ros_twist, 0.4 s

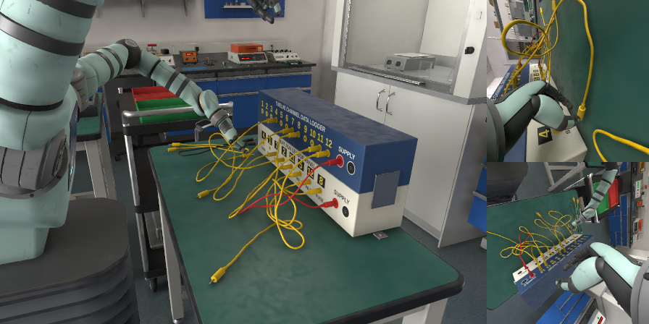R 504 -97 452, 45 -38 -80, 0 90 -43, 9, tips 13 24 104, 13 54 105, 5 37 63. L 592 312 29, 64 -1 -77, 5 100 2, 8, tips 13 -25 104, 13 -54 105, 6 -36 62. Base. Camera 218 -733 458, 31 87 -39, 94 -34 -1

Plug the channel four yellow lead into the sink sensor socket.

right_twist: {linear: {x: 0.000, y: 0.000, z: 0.000}, angular: {x: 0.00, y: 0.00, z: 0.00}}
right_gripper: {position: 0.009}
right_thumb: {thumb_x: 0.000, thumb_y: 0.000, thumb_z: 0.000}
right_index: {index_x: 0.000, index_y: 0.000, index_z: 0.000}
right_middle: {middle_x: 0.000, middle_y: 0.000, middle_z: 0.000}
left_twist: {linear: {x: 0.000, y: -0.001, z: -0.042}, angular: {x: 0.00, y: 0.00, z: 0.00}}
left_gripper: {position: 0.008}
left_thumb: {thumb_x: 0.000, thumb_y: 0.000, thumb_z: 0.000}
left_index: {index_x: 0.000, index_y: 0.000, index_z: 0.000}
left_middle: {middle_x: 0.000, middle_y: 0.000, middle_z: 0.000}
cmd_vel: {linear: {x: 0.000, y: 0.000}, angular: {z: 0.000}}
